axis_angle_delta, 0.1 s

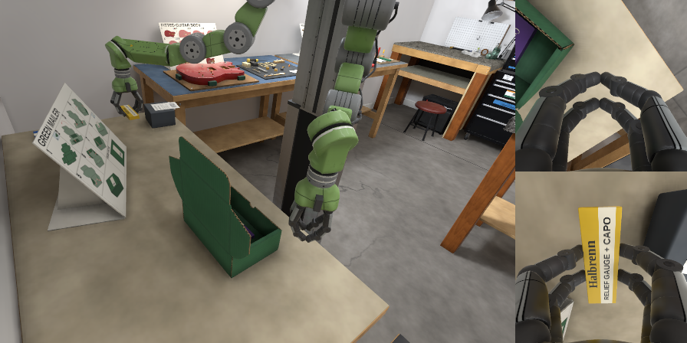R 432 -596 85, 0 0 -100, -100 4 0, 34, tips 18 -25 145, 18 25 145, -18 25 145, -18 -25 145. L 380 368 130, 0 0 -100, -65 76 0, 0, tips 19 5 146, 18 -8 146, -18 -8 146, -18 4 146. Base. Camera 821 626 611, -58 -59 -56, -75 65 9

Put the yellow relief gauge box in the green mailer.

right position: 0.0 0.6 0.0; rotation: 0.94 0.34 0.09 0.1; gripper: 1.9; thumb: 0.0 3.1 -1.5; index: 0.0 -4.5 -2.4; middle: 0.0 -4.5 -2.5; ring: 0.0 4.4 -2.4
left position: 0.0 0.0 0.0; rotation: -0.84 0.55 -0.04 0.1; thumb: 0.0 -0.3 -0.1; index: 0.0 0.4 -0.2; middle: 0.0 0.4 -0.2; ring: 0.0 -0.3 -0.2
base: 0.0 0.0 0.0
